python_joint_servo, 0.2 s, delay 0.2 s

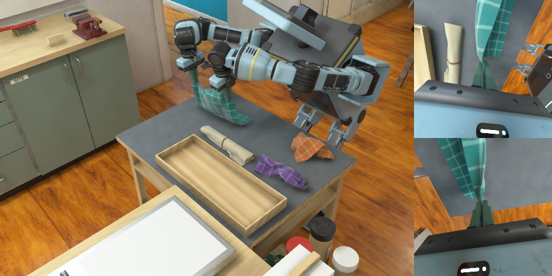R joints 141 51 -85 95 110 -107 -41, 506 -286 1005, -8 8 -99, 100 -1 -8, 3. L joints 145 -6 -90 55 -59 103 -25, 507 -77 1018, -20 -4 -98, -98 1 20, 2. Torso joints 308. Base. Camera 1425 945 1890, -48 -62 -62, -76 65 -6
right.servo_j([2.463, 0.897, -1.486, 1.661, 1.917, -1.866, -0.719])
right.gripper.move(0.003)
left.servo_j([2.525, -0.108, -1.576, 0.962, -1.037, 1.793, -0.439])
left.gripper.move(0.002)
torso.move(0.308)
base.move(0.000, 0.000, 0.000)

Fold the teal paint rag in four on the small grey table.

right.servo_j([2.399, 0.834, -1.520, 1.584, 1.798, -1.820, -0.779])
right.gripper.move(0.005)
left.servo_j([2.485, -0.132, -1.637, 0.931, -1.147, 1.710, -0.496])
left.gripper.move(0.004)
